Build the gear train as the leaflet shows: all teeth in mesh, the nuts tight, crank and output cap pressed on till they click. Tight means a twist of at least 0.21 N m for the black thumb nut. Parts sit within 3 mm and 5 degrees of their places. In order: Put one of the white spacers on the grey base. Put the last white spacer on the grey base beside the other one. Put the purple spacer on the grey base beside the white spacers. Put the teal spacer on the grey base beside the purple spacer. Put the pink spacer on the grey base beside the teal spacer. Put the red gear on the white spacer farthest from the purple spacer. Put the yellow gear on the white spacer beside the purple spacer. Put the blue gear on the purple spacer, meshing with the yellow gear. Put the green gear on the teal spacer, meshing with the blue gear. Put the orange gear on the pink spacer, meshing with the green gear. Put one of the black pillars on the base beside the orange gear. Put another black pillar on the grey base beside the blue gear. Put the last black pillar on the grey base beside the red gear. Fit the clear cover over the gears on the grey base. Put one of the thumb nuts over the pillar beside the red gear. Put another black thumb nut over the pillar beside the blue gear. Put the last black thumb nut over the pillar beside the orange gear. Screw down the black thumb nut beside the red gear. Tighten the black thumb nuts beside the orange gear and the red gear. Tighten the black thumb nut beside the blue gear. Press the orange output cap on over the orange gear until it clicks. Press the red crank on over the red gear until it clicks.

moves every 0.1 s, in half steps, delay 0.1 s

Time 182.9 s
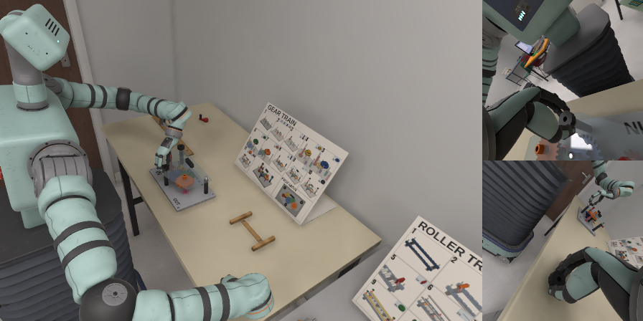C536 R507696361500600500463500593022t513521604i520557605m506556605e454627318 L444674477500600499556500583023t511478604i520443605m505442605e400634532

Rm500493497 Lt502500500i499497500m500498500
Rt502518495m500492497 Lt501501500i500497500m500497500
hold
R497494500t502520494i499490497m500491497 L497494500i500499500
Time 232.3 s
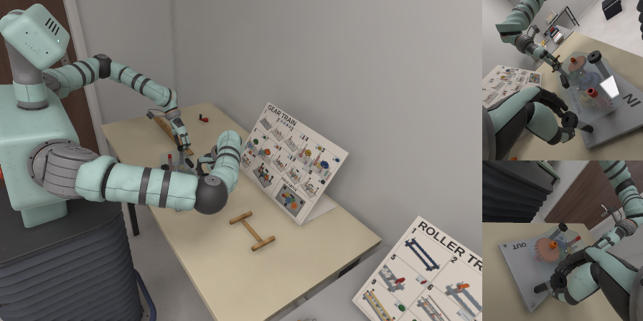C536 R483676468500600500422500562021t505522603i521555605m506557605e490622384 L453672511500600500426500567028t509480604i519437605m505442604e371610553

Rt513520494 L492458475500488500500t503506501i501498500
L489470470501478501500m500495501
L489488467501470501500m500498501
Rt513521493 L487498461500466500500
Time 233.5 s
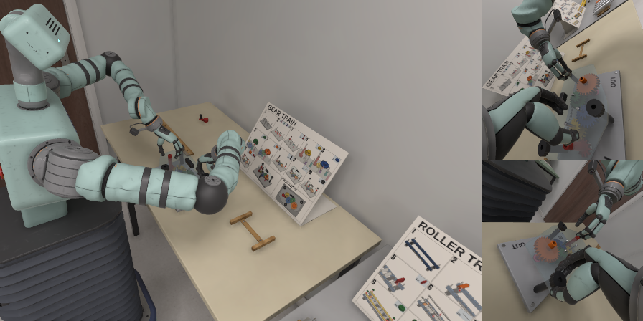C536 R483676468500600500422500562022t510522604i521556605m506557605e491622384 L447668486500600501400500505038t512486605i520435605m505436605e384608548

Rt513524491i498490497m499488495 L486502457500468500500
L488500462500474500500
Rt513525491 L490500471500480500500
Ri497489497 L493508483500488500500
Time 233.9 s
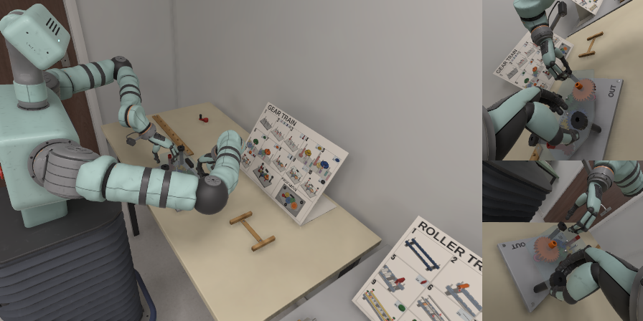C536 R483676468500600500422500562022t511522604i521556605m505557605e491622384 L445669478500600500401500486038t512486605i520435605m505436605e392609543

Rm499487495 L495516494
L497516500
L497514500
L496512498
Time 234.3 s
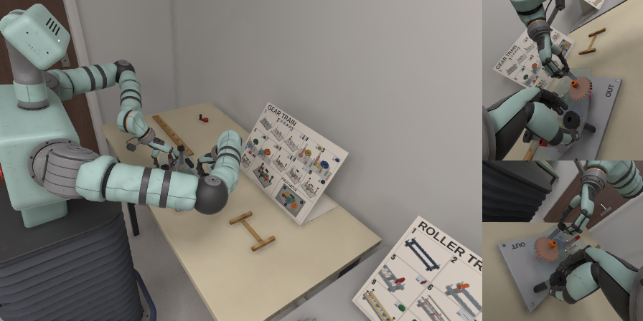C536 R483676468500600500422500562022t512522604i519557605m505556605e491622384 L444673477500600500402500483038t512486605i520435605m505436605e395612541

L496506498
hold
L499500499
hold
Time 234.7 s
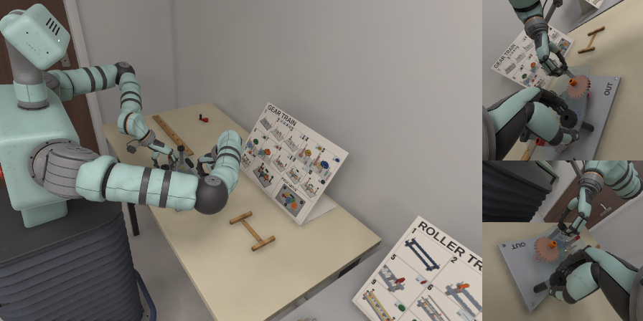C536 R483676468500600500422500562022t512522604i519557605m504556605e491622384 L444675477500600500402500483038t512486605i520435605m505436605e395613541

hold
L496496498
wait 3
R497496497500528500500 L497496497
R497496497500552500500 L496496496500500497500t501496500i500503500m500502500
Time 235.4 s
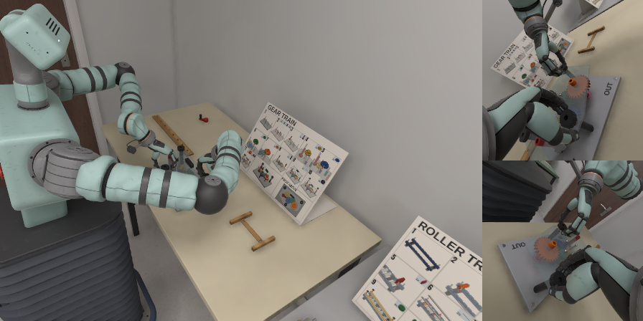C536 R483676468500600500427500568022t512522604i519557605m505556605e491622383 L444675477500600500401500483038t512486605i520435605m505436605e395614541

R496496496500538500500 Lt501491500i500508500m500508500
L496496498t501496500i500502500m500502500
Rt506524491i499489497m500488495 Lt501486497i500506499m500506498
Rt502522492m500487495 Lt500497500i500501500m501500500
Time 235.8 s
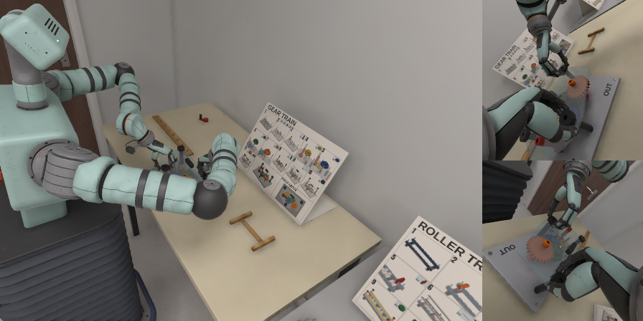C536 R483676468500600500439500579020t519524604i519556605m504557605e491621379 L444675477501600500401501483027t513479604i520440605m505440605e395614541

Rt500521492i499490497 Lt499499500i500500501
Lt500490497i499506499m500505499
Lt502477492i498513497m499512496
Rt500520493i499491497m500487495 Lt504468486i498517494m499516494
Lt503470486
Lt503469486i498518494m499516494
Rt499520493
L499496499500508500500m500515494
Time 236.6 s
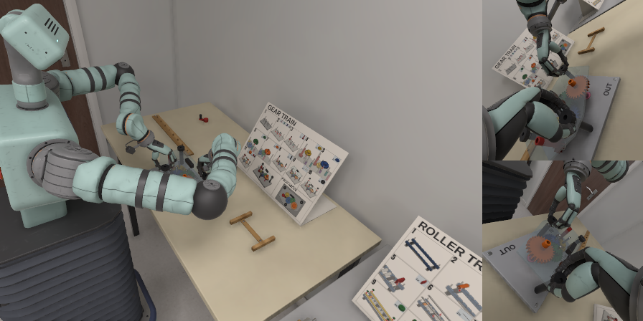C536 R483676467500600500439500579020t517523604i520556605m504557605e491621379 L444675477501600500401501483021t513476604i520442605m504443605e395614541

L499498499499546501500t503470486i498516495m501514494
L497498500500586503500t503471488m501513495
Rt498520493 L497498500500604500500t504473489i498514496m500513495e454462530
L496500498500604500500t504475490i497513496m499513495
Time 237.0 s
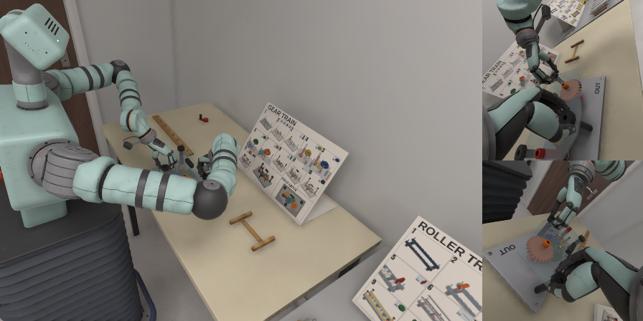C536 R483676467500600500439500579020t516523604i520555605m504557605e491621379 L444675477499600501404499527021t512476604i521442605m505442605e386610547

L496498498499592501500t504476491m500512496e503430497
R500496500t497520493i499492498e501494504 L496498498497578500500t504477491
L499498499500572500500e512498492
L499498499503584500500t505476491e511558498
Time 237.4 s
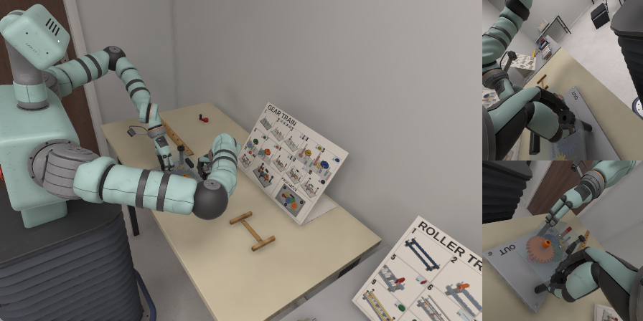C536 R483676467500600500439500579020t516523604i520556605m504557605e491620379 L444675477500600501442499581022t512476604i520442605m505442605e388601546

L496498498499602501500
Rt496520493i499493498m501487495 L496498498497610503500
Rt496519493 L495498497500610500500t503480493i499510497m500510496
Rt495519493 L495498497500610500500t501492498i500504499m500504499e567514443
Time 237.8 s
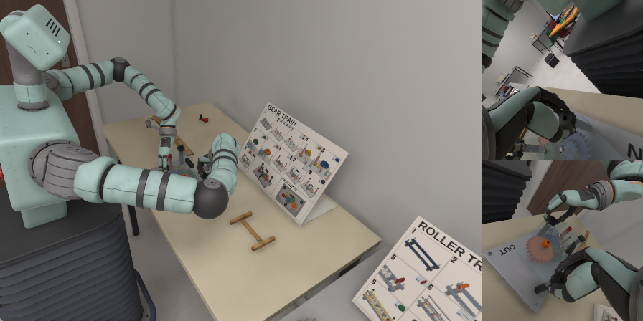C536 R483676467500600500439500579021t515523604i520556605m505557605e491620379 L444675477500600500515500599022t513477604i520442605m505442605e396613540

Rm500488495 L495498497501604501500t500499500i500499500m500499500
L495496497503568500500t501500499i500498500m500498500
L494498500501520499500t501500499i500497500m500497500
L496500501501464499500t500499499i500496500m500496500
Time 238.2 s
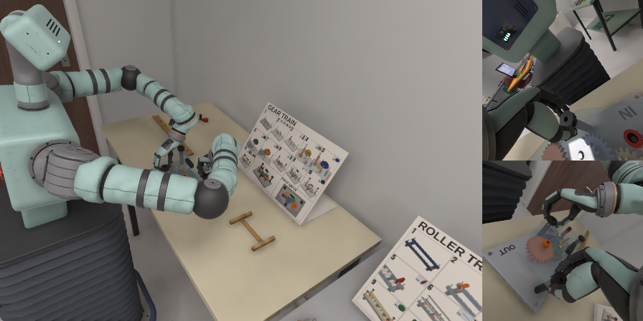C536 R483676467500600500439500580021t515523604i520556605m506558605e491620379 L444674476500600499568500573027t513481605i520442605m505441605e404614533

L497498503503416500500t499499499e452496545
Rt495520493m499486495 L497498503501396501500t500499500i500499500m500499500
L496498501500392500500i500501500
L497498503501390499500t501499500m500501500e445460541
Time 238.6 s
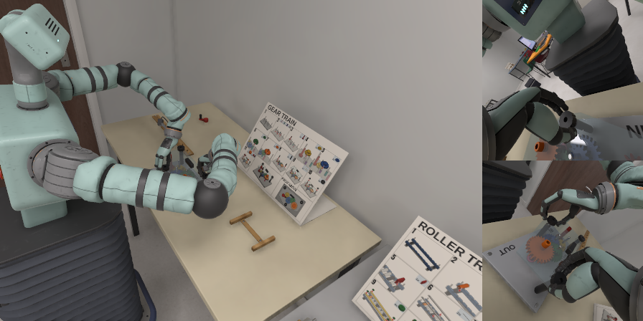C536 R483676467500600500440500580021t515523604i520555605m505558605e491620379 L444675476500600501513499599031t512482604i520439605m505438605e393611543

L499498501500390497500
L497498500499404499500t501502500e487422503
L495496497497422500500e494460500
Rt494520492 L495496497499428499500e481532514
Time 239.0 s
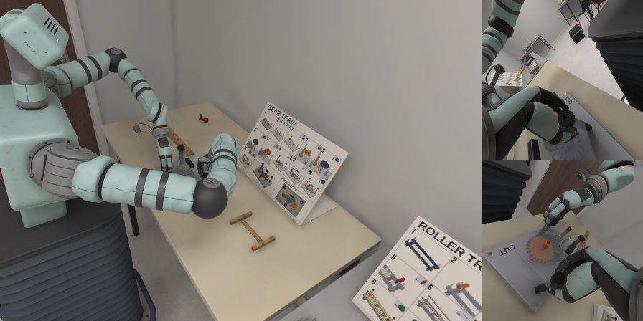C536 R483676467500600500440500580021t514523604i520555605m505558606e491620379 L444675477499600501440499580030t513482604i520439605m505439605e388599545

L497496500500416497500
L500496503500406497500
L501496501499432496500
hold
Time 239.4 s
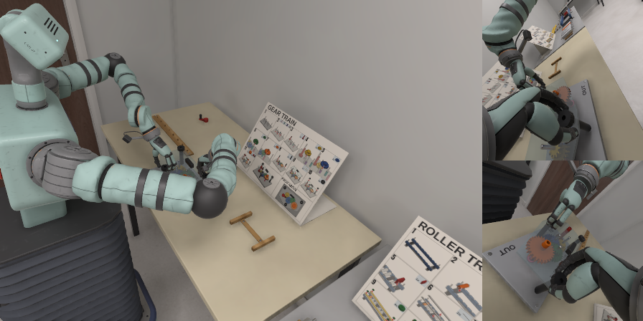C536 R482676467500600500440500580021t514523604i520555605m505558606e491620379 L444675476499600500405500530032t513483604i520439605m505438605e387610546

L499498499501496499500
hold
hold
Rt494521492m500486494 L499498501500454500500t500499500m500501500
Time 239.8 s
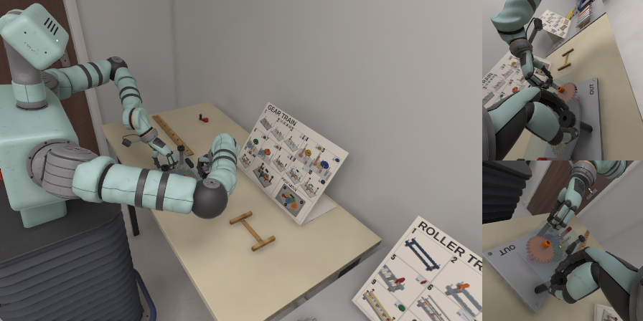C536 R482676467500600500440500580021t514523604i520555605m505558606e491620379 L444675476501600500403501524031t513483604i520440605m505439605e388611546

L499498501500414500500t500496500i500504500m500504500
L499496499501438499500i500499500
L499496499501486499500t500496500m500505500
Rt494521492 L497498500500542500500t500497500i500498500m500499500
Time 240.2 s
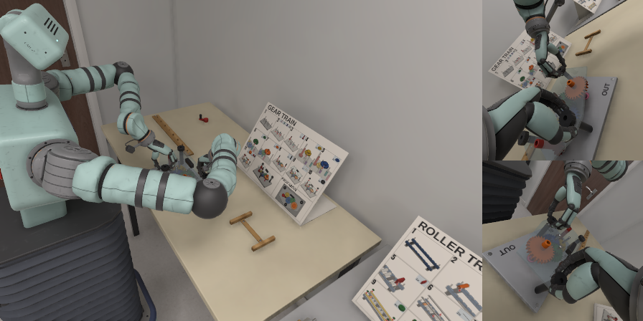C536 R483676467499600500440500580021t513523604i520555605m505558605e491620379 L444675477500600500401500484027t513480604i520441605m505441605e394614541

Rm500485494 L496498501501588501500t500495499i500503500m500503499
L496498501501604501500t501482495i499510498m500509496e456460531
Rt493522492 L496498498499604501500t503472489i498516496m500516494
L496496498497594500500t503471487i498517495m500518492e503426495
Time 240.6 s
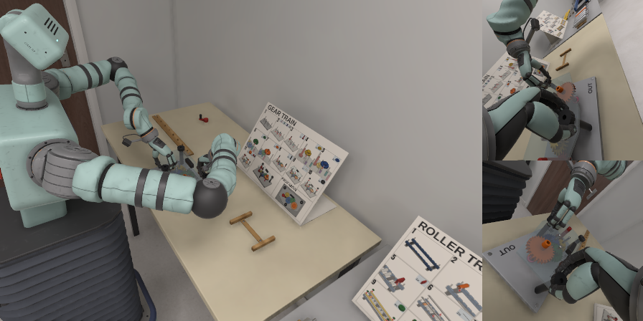C536 R482676467500600500440500580021t513523604i520555605m506558605e491620379 L444675477499600502411498546023t513476603i520441605m505441605e386606547

L497496500497580500500t504471487i498517495m500519492
L500496500499572499500e512496492
L500496500500584500500e507562502
Rt493521492m499486494 L497496500500602500500t505471487i498515496m499517493
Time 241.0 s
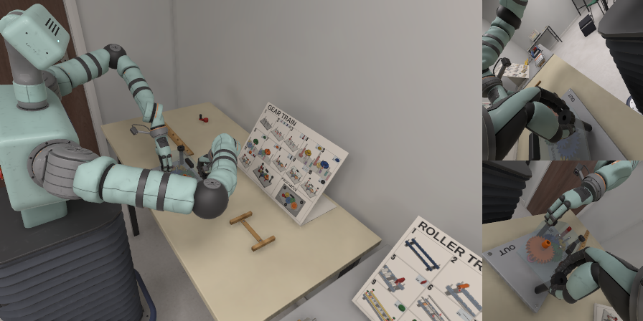C536 R482676467500600500440500580021t513523604i520555605m506558605e491620379 L444675477500600502455499589021t512476604i520442605m506442605e389604545

L497496497497610500500
L496496496499608501500t504477491i498511497m499514495
L495496497500608500500t501491498i499504499m500505499
L495496497500604500500t499499500i500499500m501499500e565502437
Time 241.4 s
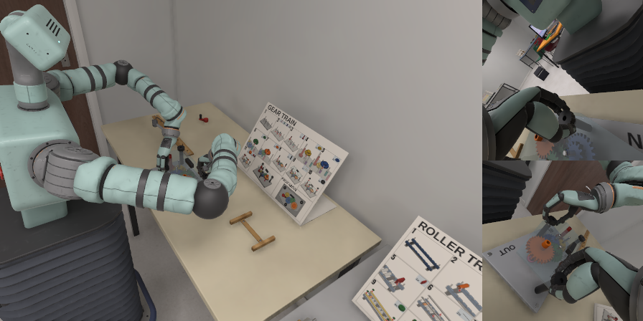C536 R482676467499600499440500580021t513523604i520555605m505558605e491620379 L444675477501600500535500594022t513477604i520443605m505443605e400614537

L496496498501566501500t499500500i500498500m501498500
L496496498503518500500t500499499i500497500m501497500
L494498500503462500500t500500499i500496500m500497500
L496498501501416499500i500497500
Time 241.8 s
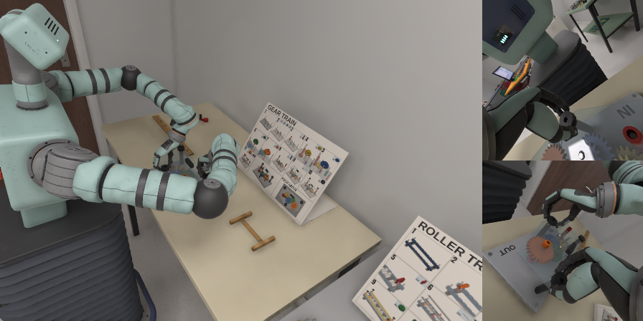C536 R482676467500600500440500580021t513523604i520555605m505558605e491620379 L444675476500600500565500576028t513481605i520441605m506440605e403613534

L497498503501396499500t500498499i501500500m500499500e438490557
L497498503500390500500i500501500
L499498501499388499500
L500498500500390497500e465432521
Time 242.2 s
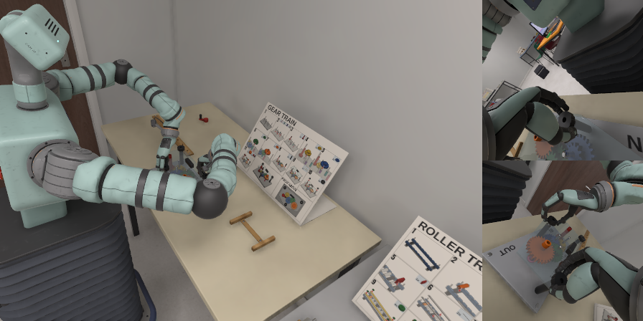C536 R482676467500600500440500580021t513523604i520555605m505558605e491620379 L444675477500600502492498600029t512480604i521440605m506439605e390608545

L499496499499404499500t500502501e490414501
L495494497496422498500e491456502
L495498497497430500500e482532513
L497498500499420499500
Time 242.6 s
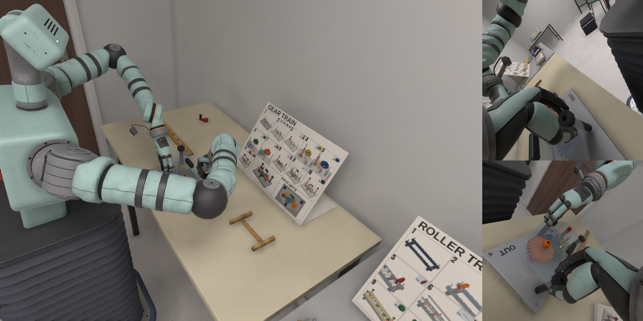C536 R482676467499600500440500580021t512523604i520555605m505558605e491620379 L444675476499600501431499572030t512482604i520440605m506439605e387601546

L499496501500404497500t501499500m500501500
L500496500500396497500t501495500m500501500
L500496500500394497500
L499496499500424497500t500495500
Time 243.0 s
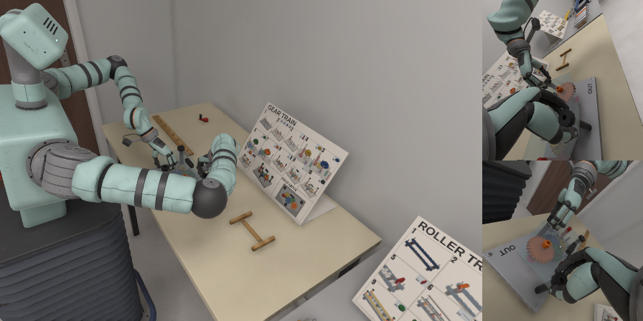C536 R482676467500600500440500580021t512523604i520555605m505558605e491620379 L444675477499600500400499506029t513480604i520439605m506439606e392612543

L497496497500470497500t500499500m500501500
L497498500501494499500t502486496i499507499m499508498
Lt504474490i498513497m499513495
R501496501500500500500 L497498500501502501500t504471488i498514496m499514494
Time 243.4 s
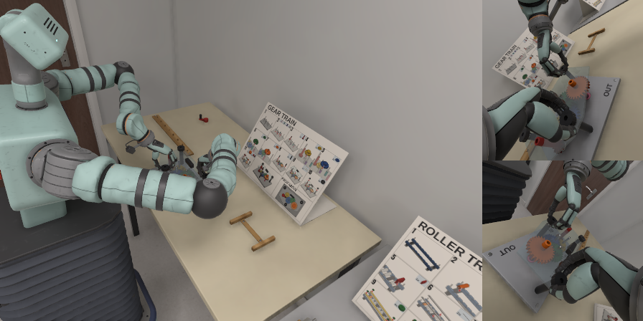C536 R482676467500600500440500580021t512523604i520555605m505558605e491620379 L444675477501600500402501483024t512478604i520441605m505441605e395613541

R501496501500520500500 L499498499501532501500t504471488i498515496m499514495
R501496501501544499500 L499500499501578501500t503475491i499513496m500512496
R501496501501540499500 L497500500500602503500
Ri499495499m499484494 L496500498499606501500t504472488i499515496m500513495e469446522
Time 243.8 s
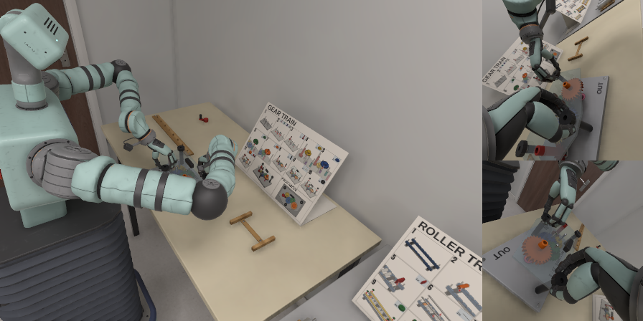C536 R482676467499600500454500589021t510523604i520555605m505558605e491618377 L444675477500600501401500511022t511476604i520442605m504442605e390612544

L496500498497596500500t505470487i498517495m500516494
L496500498499580501500t507471487i498516495m500516494e516428485
Rt499522492 L499498499500570500500t508472488e518464484
L500500500501576501500t508473489i498514496m499515495e509540498
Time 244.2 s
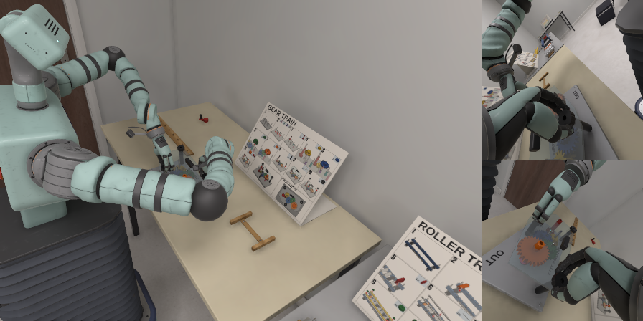C536 R482676467499600500460500592021t508523604i521554605m505559605e491618375 L444675477501600501438500579022t509476604i521442605m506441605e388598545

Rt500520493 L496500498500594503500t507473489m499513495
L495498497497608503500t505474489i497513496
L495498497499610501500t505475490i498512496m500512495
L495498497501610501500t503487496i499506498m500506498
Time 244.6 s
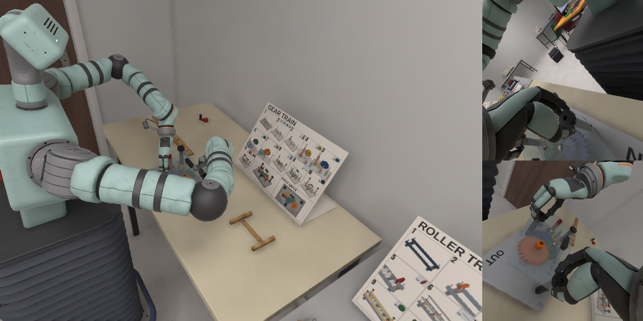C536 R482676467499600500460500592021t509523604i521554605m505558605e491618375 L444675477501600500507500600022t511477604i520442605m505442605e395612541

L495498497501610501500t500499500i501500500m500500501e570508438
Rt501519494i499496499m500485494 L495498497501584501500t501500500i501498500m500498500
L494498500501540501500t500500499i501497500m500497500
L496498501501486501500t500499500i500497501m500497500
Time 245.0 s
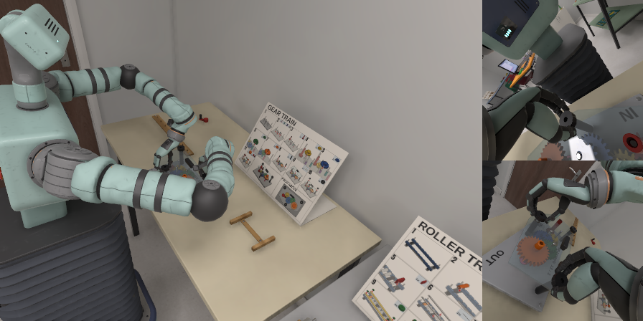C536 R482676467499600500460500592021t509523604i521554605m506559605e491618376 L444675477501600499568500573027t512481605i520442605m505442605e405613532

L497500500501432501500t499500499i500497500m500496500
R501496501t501519494 L497498500500400500500i500499500m500498500e443494553
L497498503500392500500i500501500m499500500
L497498503500390500500m500501500
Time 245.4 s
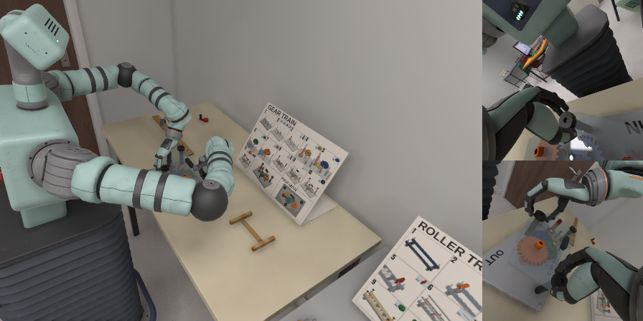C536 R482676467499600500460500592021t510522604i521555605m507558605e491618375 L444675477501600501521499598031t510482604i520439605m505438605e394611542

L499498501500390500500
Rt502519494i499496499 L500498500499400499500t501502500e483416507
L497496500499418499500i500499500
L495496497497434500500e490490504
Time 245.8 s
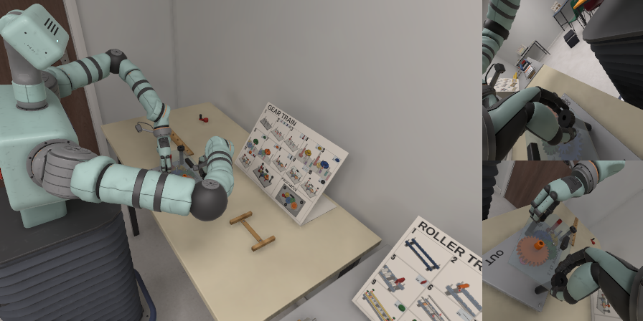C536 R482676467499600500460500592021t510522604i521555605m507558605e491618375 L444675477500600501445499584030t511482604i521440605m505439605e389596544

L495498497499432499500e478558520
L497498500501414499500
Rt503518495m498485494 L501498501501400499500t501498501i500503500m501500500
L503496500500394497500t501496501i499505500
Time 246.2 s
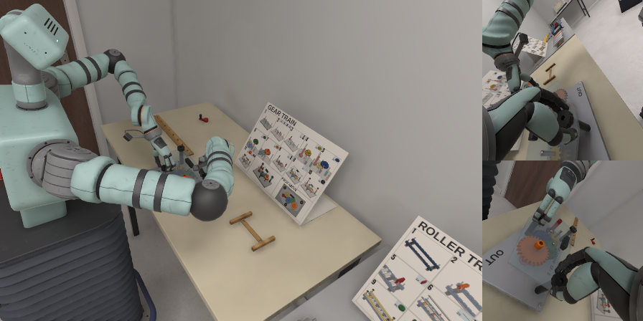C536 R482676467499600500460500592021t510522604i521555605m507558605e491618375 L443675477499600500408499538033t511483604i521439605m505438605e388608546

L500496500500402497500i499502500
L499496499502442496500t501495500i499499500
L497496500503492497500t501495500
Rt503519494 L497498503501548501500t501491498i500506499m499504499
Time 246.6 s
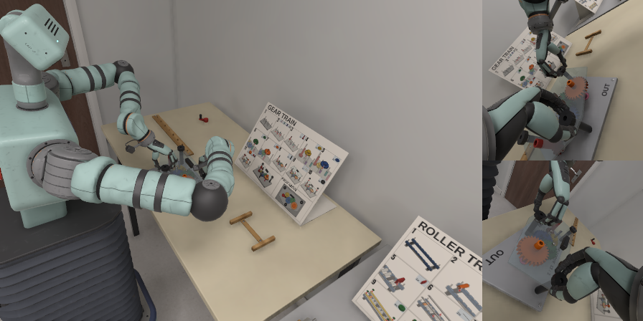C536 R482676467499600500460500592021t511523604i521555605m506558605e491618376 L444675476501600499401501484027t512479605i520440605m506438605e395612541

L499500501503590503500t502484495i499511498m499508498
L499500501501604501500t501479492i499513496m499511496
L497500500500604500500t501475490i498514496m500512496e481438512
L497498500499590499500t502473488i498516495m500514495
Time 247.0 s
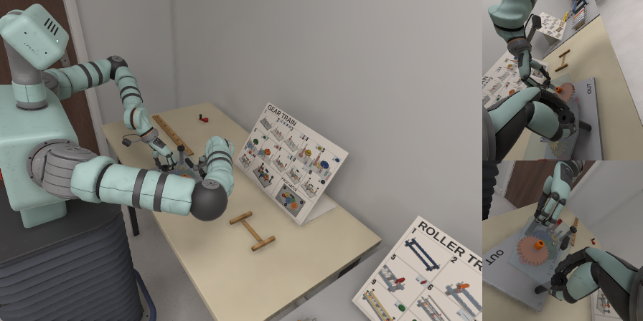C536 R482676467499600500460500592021t511522604i521555605m506558605e491618375 L444675476499600501412499547022t513475604i520442605m505440605e387604546

L499496501497572500500t503471486i498517495m500515494
Rt504519494 L501496501500566500500e516480485
L503498500503578500500e508550501
L500496500500596500500
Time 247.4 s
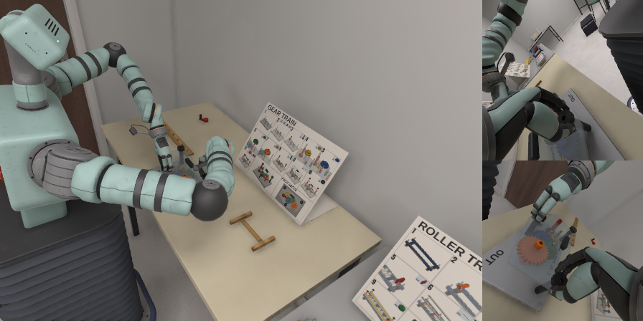C536 R482675467499600500460500592021t511522604i521555605m506558605e491618376 L444675477500600502452499588022t513475604i520442605m505441604e389601545

L499496499497608503500
L499496496499610501500t502474490i498514496m500513496
L499496496500610500500t501488496i499506498m500506498e564522446
L496496496500608500500t500499500i500499500m500499500
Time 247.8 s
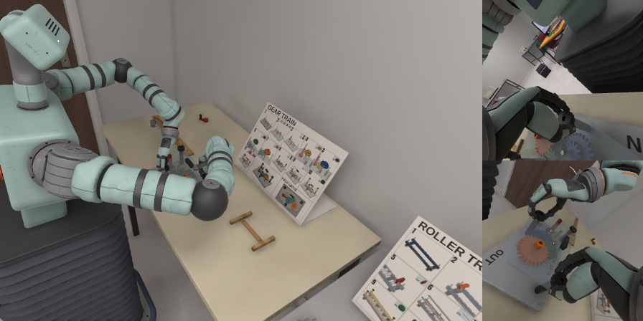C536 R482676467499600500460500592021t512522604i521555605m506558605e491618375 L444675477501600500531500595022t513476604i520443605m505441604e399612538

L496496496500576500500t500500499i500498500m500498500
L497496497503532500500t500499499i500497500m500497500
L497498500503476500500t499499499i500496500m500496500
L497498500503424500500i500498500m500498500e458496543
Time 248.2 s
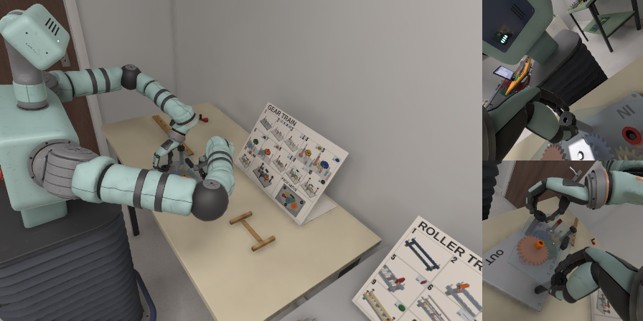C536 R482676467499600500460500592021t512522604i521555605m506558605e491618376 L444675477501600500566500575028t514481604i520441605m505439604e403613534

L497498500500398500500m499500500
L497498500499392499500m500503500
Rt505519494 L497498503500390500500t501497500e445460541
L499498501501390499500
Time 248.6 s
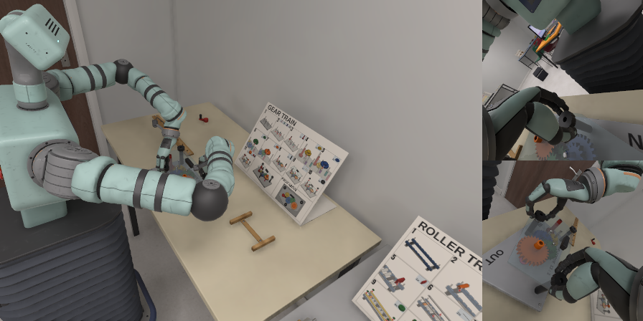C536 R482676467499600500460500592021t512522604i521555605m506558605e491618375 L444675477500600501506499600029t512481604i520440605m505439604e394610542

L499496499500404497500e490414498
L496494498496426498500t501500500e495446497
L495496497497436500500e484516512
L495498497500430500500e476578521
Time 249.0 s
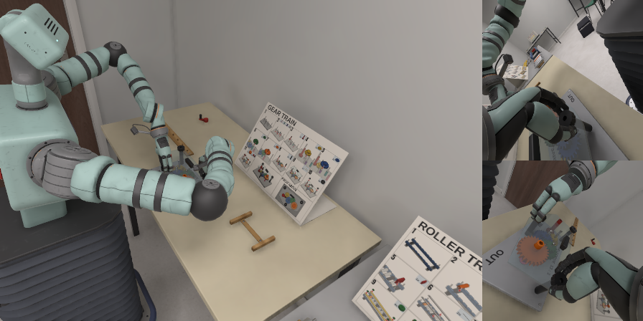C536 R482676467499600500460500592021t512522604i521555605m506558605e491618376 L444675477499600500434499575027t513479604i520440605m505440605e388598545

L499498501501412499500
L500498503500396497500t499498500i500503500m500499500
L501496501502390496500t499497500i500504500
L501496501502408496500i500499500
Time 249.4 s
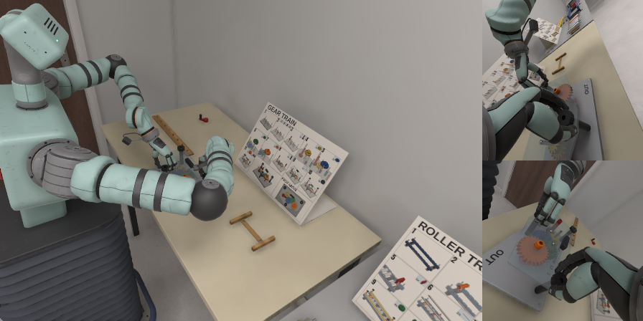C536 R482676467499600500460500592021t512522604i521555605m506558605e491618376 L444675476499600499403499525028t513479604i520439605m506438605e388610546

L500496500503452497500
Lt501492498i499505499m500504499
L499496499501498499500t502481494i498512497m500509497
L500496500t502484495i499510498m500507498
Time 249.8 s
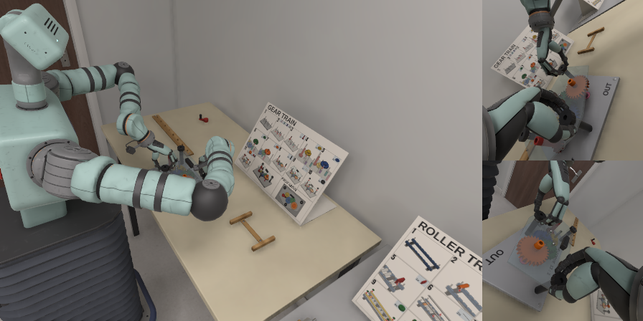C536 R482676467499600500460500592021t512522604i521555605m506558605e491618376 L444675477500600500402500483026t512478604i520439605m505439605e395614541

Lt502484495i499509498
Lt503480493i499511497m499507498
Rt504516495i499497499m499487495 Lt503476491i498513497m499509498
Rt502507498i499499499m499494498 Lt504472489i498515496m499511497
R501494501t500499500i500501500m500501500 L500496497500504500500t504469486i498516495m500512496
R501494501499502499500t500499500i500501500 L500498497501538501500i498516495
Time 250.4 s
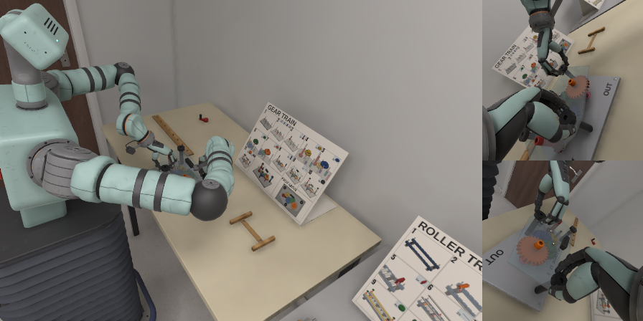C536 R482675467499600500460500592023t512521604i521556605m506559606e491618376 L444675477501600500401501484022t512476604i520442605m505442604e395614541

Rt500499500i500502500m500502500 L499498499501580501500
R499496499t500498500i500502500m500502500 L497498500499602501500t506470486
Rt500497500i500503500m500503500 L497500497499606501500t506471487m500511495e472446520
R499490499m500502500 L497498497497596500500t505472488i497515496m500511496e501422499
